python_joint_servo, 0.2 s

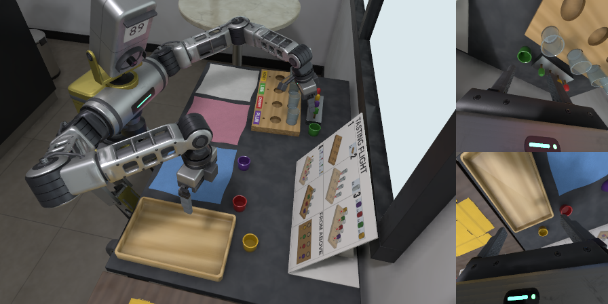R joints 128 45 -108 97 -63 97 -131, 430 -213 995, 0 0 -100, 0 100 0, 110. L joints 111 49 -105 78 86 -85 63, 566 361 921, 26 19 -95, -59 81 0, 67. Torso joints 272. Base. Camera 697 -627 1665, -28 62 -73, 90 43 1
right.servo_j([2.234, 0.778, -1.880, 1.685, -1.095, 1.691, -2.279])
right.gripper.move(0.110)
left.servo_j([1.930, 0.862, -1.828, 1.361, 1.496, -1.489, 1.106])
left.gripper.move(0.067)
torso.move(0.272)
base.move(0.000, 0.000, 0.000)

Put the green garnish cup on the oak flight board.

left.servo_j([1.906, 0.780, -1.825, 1.243, 1.497, -1.518, 1.201])
left.gripper.move(0.064)
